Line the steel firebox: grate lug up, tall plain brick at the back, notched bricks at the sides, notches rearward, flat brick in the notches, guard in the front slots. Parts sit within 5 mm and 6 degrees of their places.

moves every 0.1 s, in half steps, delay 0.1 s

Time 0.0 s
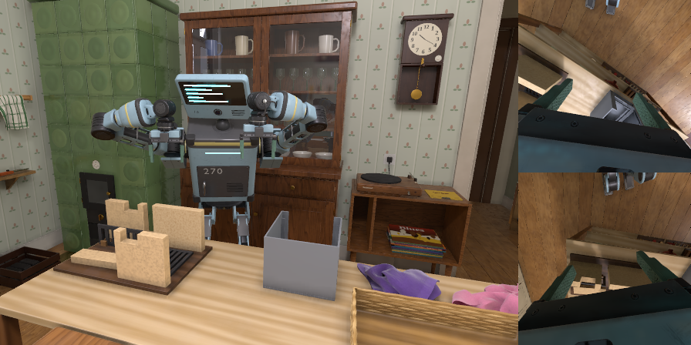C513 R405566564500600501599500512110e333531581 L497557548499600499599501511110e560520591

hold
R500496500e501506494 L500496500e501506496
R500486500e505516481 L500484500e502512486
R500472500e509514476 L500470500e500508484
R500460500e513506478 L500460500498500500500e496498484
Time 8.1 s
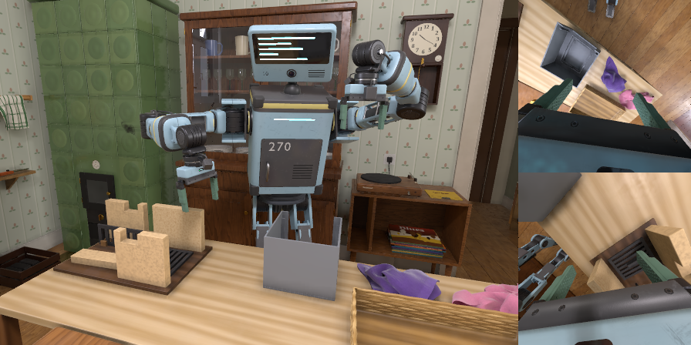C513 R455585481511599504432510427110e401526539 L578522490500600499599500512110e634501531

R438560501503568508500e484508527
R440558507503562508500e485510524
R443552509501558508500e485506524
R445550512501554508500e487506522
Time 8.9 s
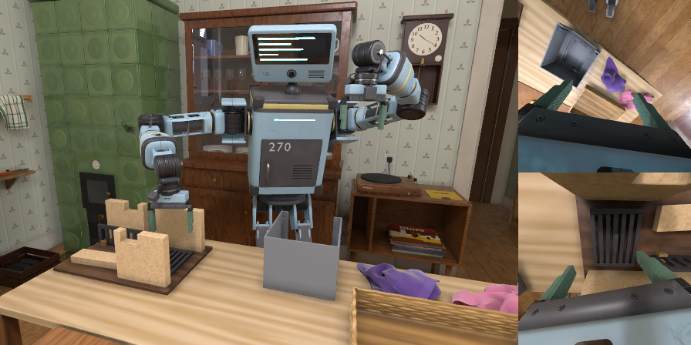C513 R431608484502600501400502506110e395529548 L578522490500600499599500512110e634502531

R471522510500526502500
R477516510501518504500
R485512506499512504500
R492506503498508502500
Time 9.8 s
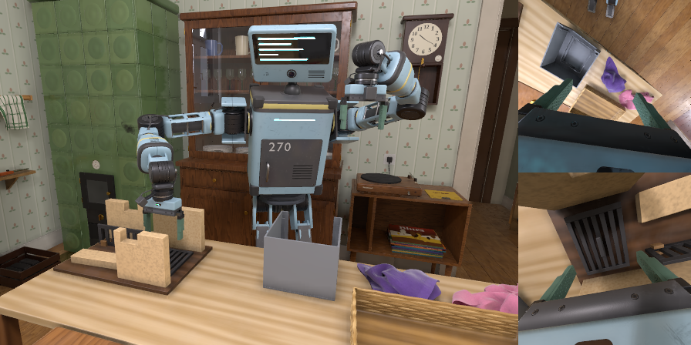C513 R424613486499600500404499527110e394530552 L578522490500600499599500512110e634502531

R502520500502500498460
R504540499500498498460
R506558499500496498460
R508566499500496498464e515516476
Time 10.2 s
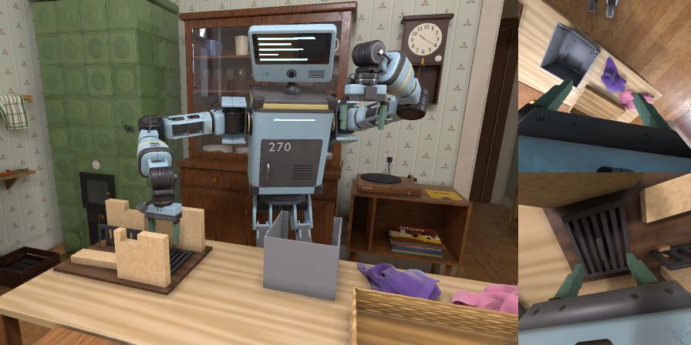C513 R425619486500600501403500526069e395532550 L578522490500600499599500512110e634502531

R506560499
R502544498500500500460
R500528500500500500460
R500514500
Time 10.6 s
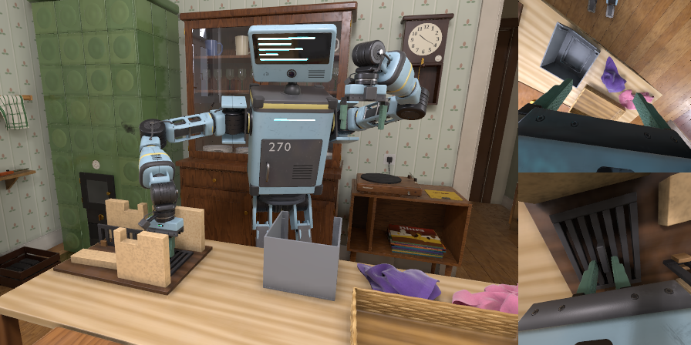C513 R426631486501600502403501525019e398535546 L578522490500600499599500512110e634501531

R500506500
hold
hold
hold
R500488500 L515500504e516492512
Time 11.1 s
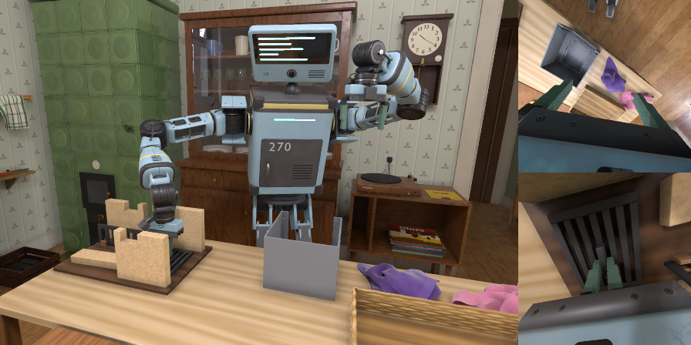C513 R426631486501600501403501525011e398536546 L578522490500600499599500512110e634502531

R500466500 L536500509e534482527
R502428498 L559498515e551472545
R504398497 L578498521e559466558
R502382500 L588500523e563464569
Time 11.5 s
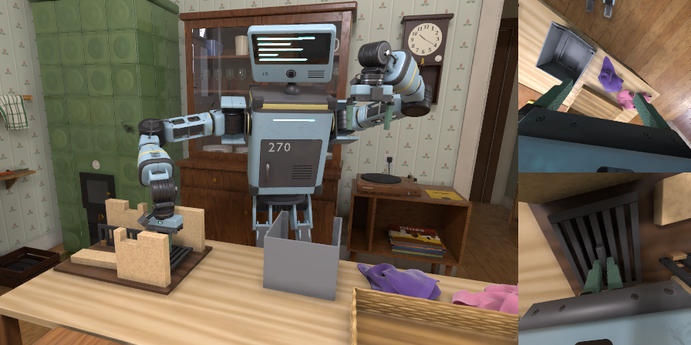C513 R426625486501600502403501524011e396533548 L585522491500600499599500512110e641498537

R502380498 L590500523e557468568
R508386497 L588500523e553478567
R518392497e495480509 L588500523e547496560
R544402495498502498500e501484496 L588500523e544510552
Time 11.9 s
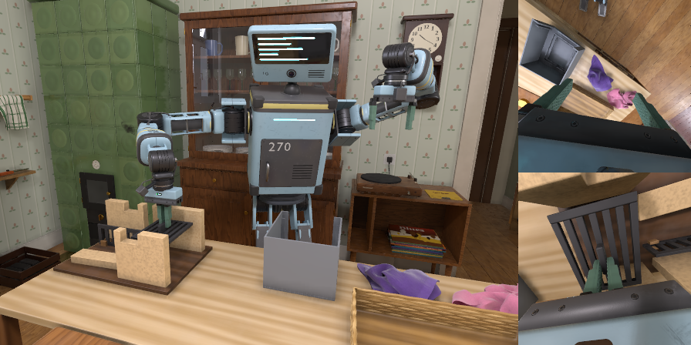C513 R426601486501600502403500524011e393527553 L605522496500600499599500512110e654492552

R568424496498502500500e509488476 L590506523e542510550
R592444490496500501500e518488461 L590498523500500500500e535504555
R604472492e528496447 L588502521e530514548
R608486492498500500500e534498442 L582500520e526516539
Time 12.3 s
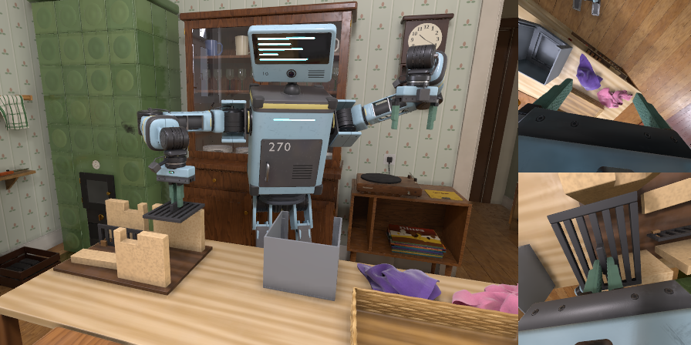C513 R439585485501600501403500525011e395524549 L624522501500600499599500512110e663493564

R608492494496500501500e541498437 L571500518
R608494494e545498437 L552500512
R608492494e551498436 L534500509
R606492494498500500500e557498437 L517498506500500500500
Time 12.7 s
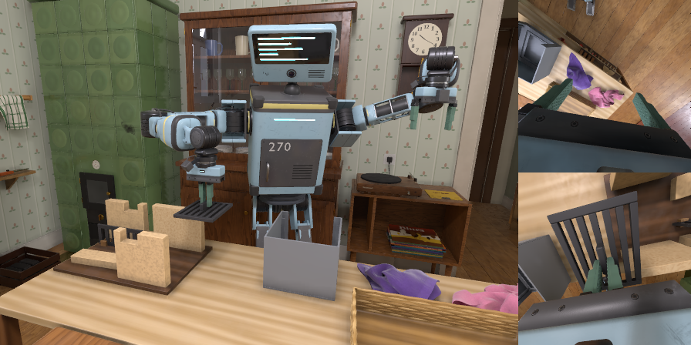C513 R463584484500600500403500526011e404524535 L640522504500600499599500512110e668497571

R606494494496500501500e563500438
R606494494e572500439
R606492494e576498442
R607492496498500500500e581498447
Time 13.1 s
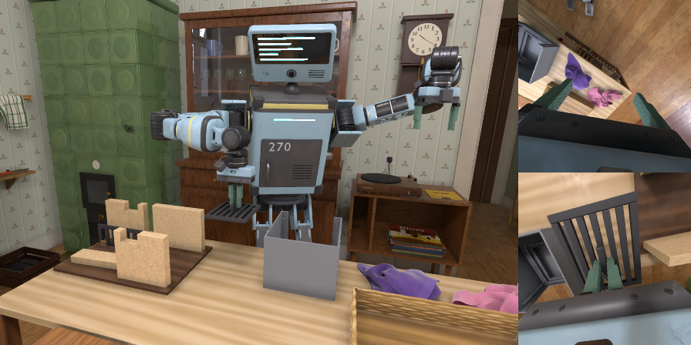C513 R486584483500600498403500526011e418524521 L642522505500600499599500512110e668497572

R606492494e584498453
R608492494496500499500e588498456
R607494496e591498462
R605494496498500500500e594498468
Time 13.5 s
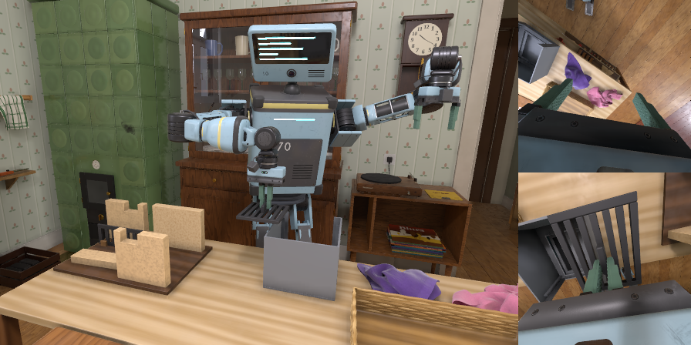C513 R510584482499600497403500526011e437525510 L642522505500600499599500512110e668497572

R604496494e597500475
R596518496496502501500e595512484
R587540497e586522491
R557570500e560536497
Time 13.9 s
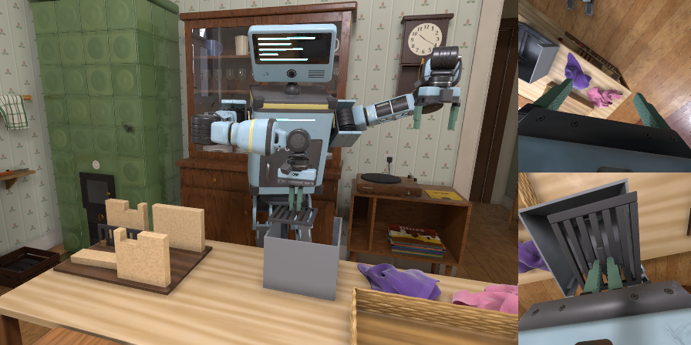C513 R533586481499600496404500527011e459526504 L642521505500600499599500512110e668497572

R526590500e535548501
R506588499e517546504
R498576500e511540506
R496554501e507528505
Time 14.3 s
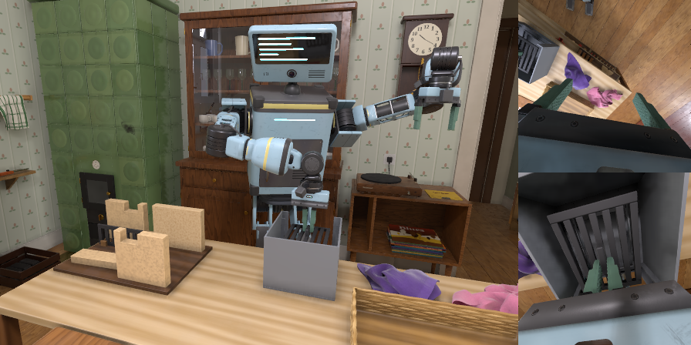C513 R541604480499600496404500527011e469536504 L642522505500600499599500512110e668497572

R496534503e505518503
R498514500e502508500
R498498500
hold
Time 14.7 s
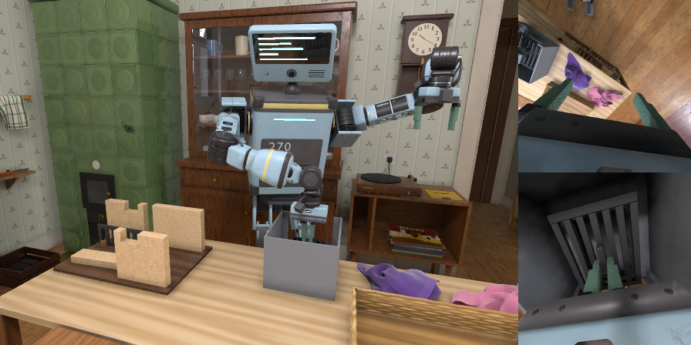C513 R541614481499600496404500527011e470541505 L642522505500600499599500512110e668497572

hold
hold
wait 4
L498500502
hold
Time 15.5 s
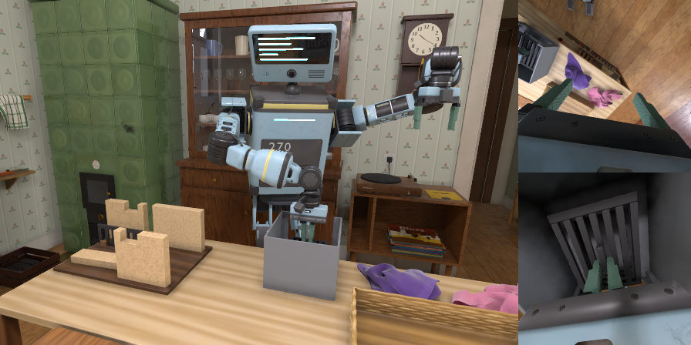C513 R541614481499600496404500527011e469541505 L642522505500600499599500512110e668497572

L500500502
hold
R500496502498498502500
R498510502
R496526503
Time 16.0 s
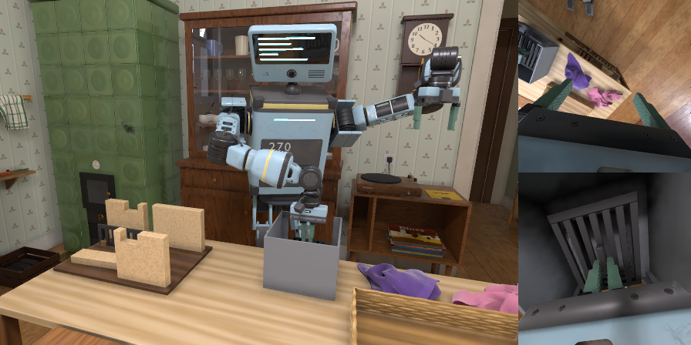C513 R541614481499600496404500527011e470541505 L642522505500600499599500512110e668497572

R496530501
R500522500498500500500
R503516506
R503512508
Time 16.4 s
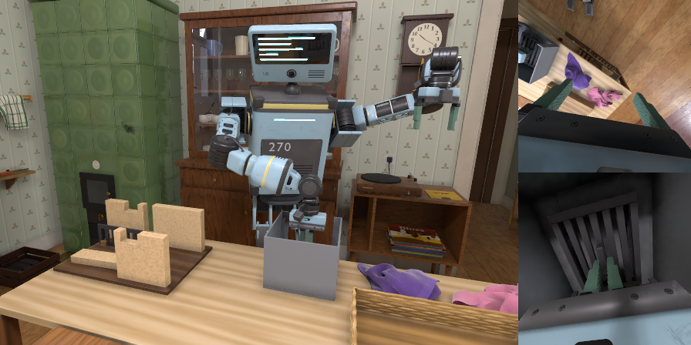C513 R540621481498600495404500526011e470544506 L642522505500600499599500512110e668497572

R500510502506500499500
R500510498512500496500
R500504498510500497500
hold
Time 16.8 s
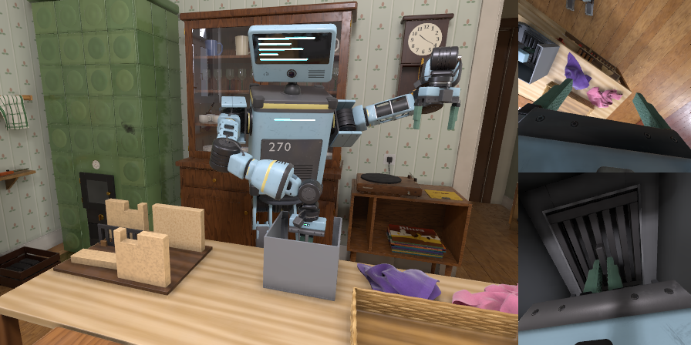C513 R541625481500600500404500526011e471547507 L642522505500600499599500512110e668497572

hold
R500502502500500502517
hold
hold
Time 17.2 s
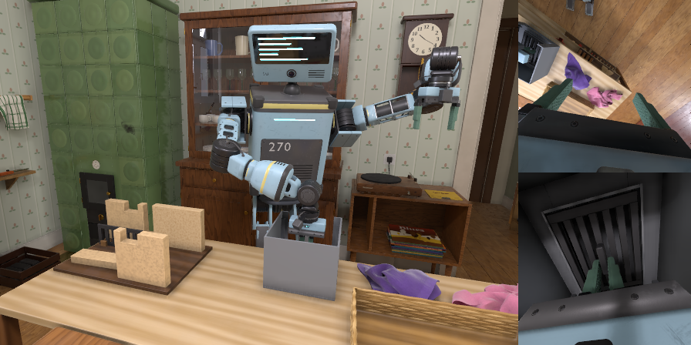C513 R541625481500600502404500526021e471547507 L642522505500600499599500512110e668497572

hold
R498498498500500500500
R498482498
R500460500500500500530
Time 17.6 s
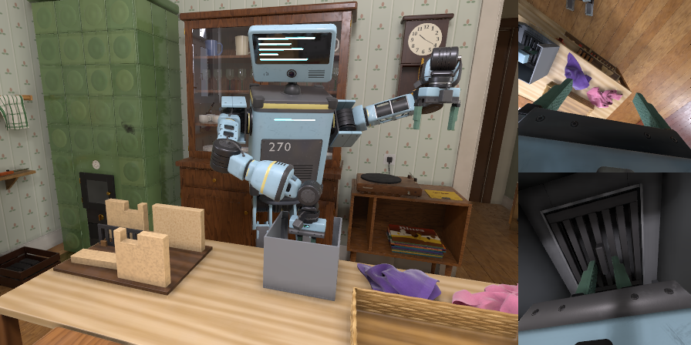C513 R541625481500600502404499526028e472547507 L642522505500600499599500512110e668497572

R502434500
R500416500500498500500
R490406501500492500500
R477406506500482500500
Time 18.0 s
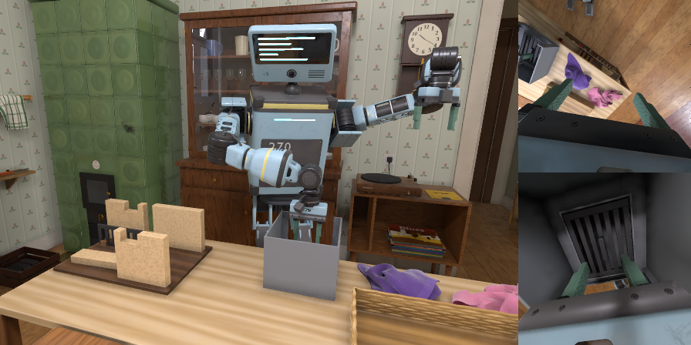C513 R541609481500600502403500525058e469541505 L642522505500600499599500512110e668497572

R459416512500472500500
R440430517500466500500e432454502
R426446521500464500500e421460510
R416460523500464500500
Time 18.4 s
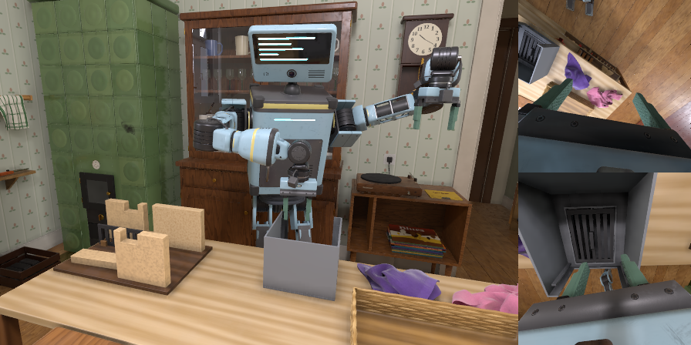C513 R530592484500600501400500503058e458530504 L642522505500600499599501512110e668497572

R412470523502464500500
R411478526502464500500
R411482526500464500500
R409488526500464500500
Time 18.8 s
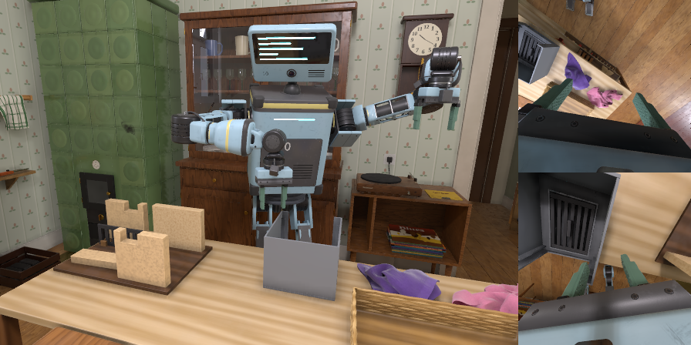C513 R510586490501600501403501475058e438526509 L642522505500600499599501512110e668497572

R407492526500464500500
R407494524500464502500
R407496524500464502500
R409498526500464500500
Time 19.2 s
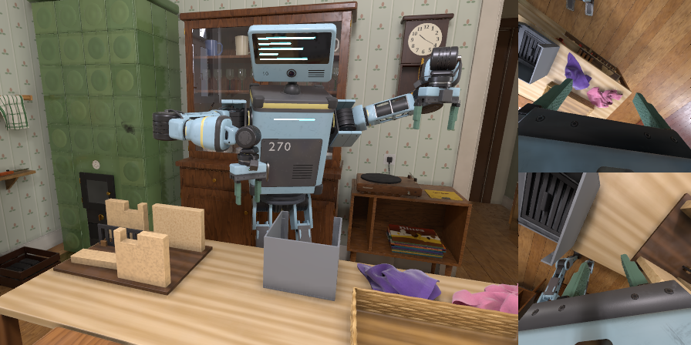C513 R490584495500600500414501450058e419524520 L642522505500600499599500512110e668497572

R407500526500464500500e428492572
R407500526502464502500
R407500526502464502500
R409500526500464500500
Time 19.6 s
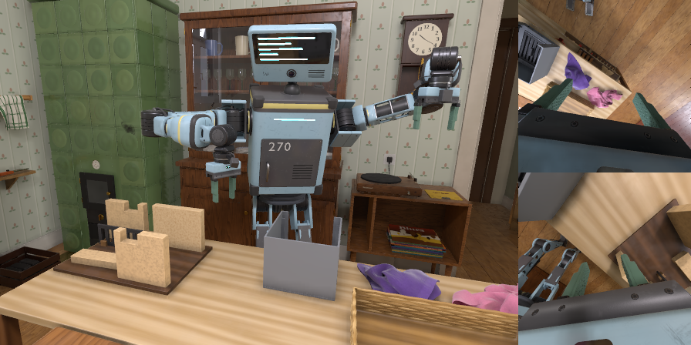C513 R469584501500600501431501428058e403523536 L642522505500600499599500512110e668497572

R407500526500464500500
R407500528500464500500
R407500528500464500500
R409500526500464502500
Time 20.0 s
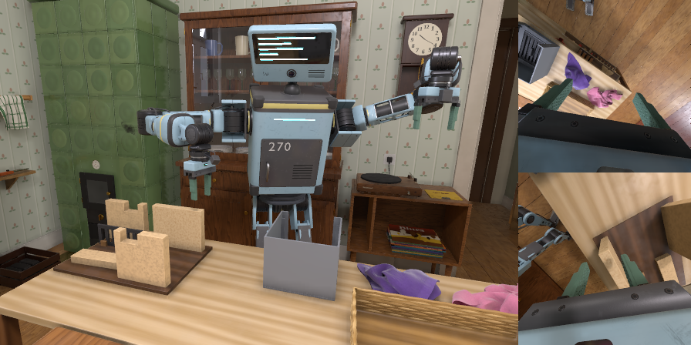C513 R449584507501600500453501412058e392524556 L642522505500600499599501512110e668497572

R417500525500468502500
R428500521502476500500
R447500514502486500500
R465500509500494502500
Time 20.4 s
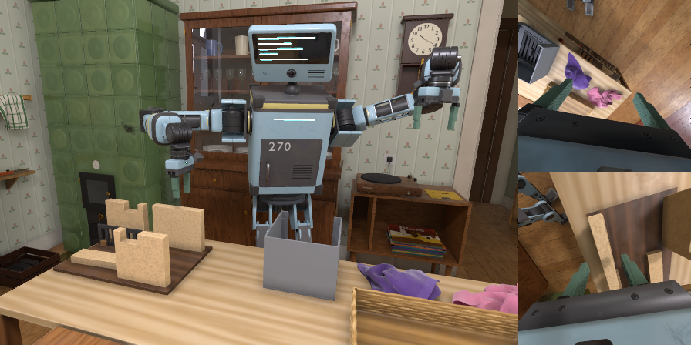C513 R432584511501600501472501404058e387524573 L642522505500600499599500512110e668497572

R482500505
hold
R500500500500500500500
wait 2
R502518500
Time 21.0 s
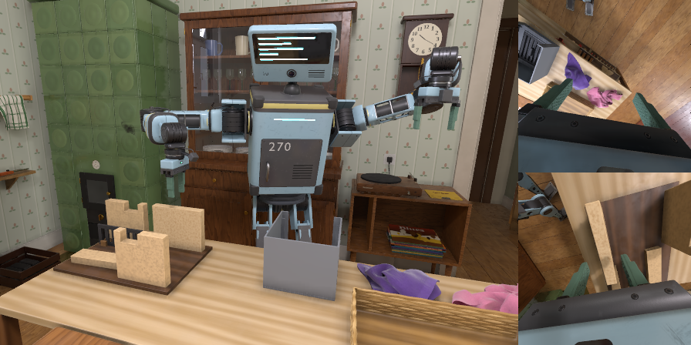C513 R429584512501600501474501404058e386523577 L642522505500600499599500512110e668497572

R502538500
R502554500
R500562500500502500500
R500556500
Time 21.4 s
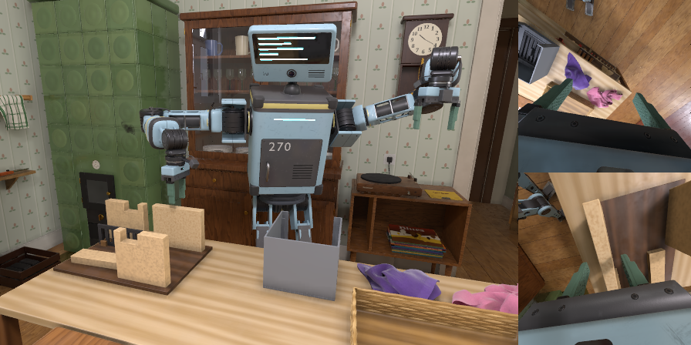C513 R429592512501600501474501404058e387524576 L642522505500600499599500512110e668497572

R500542500500500500460
R500526500498500500460
R500514500498500500460
R500504500500500500463
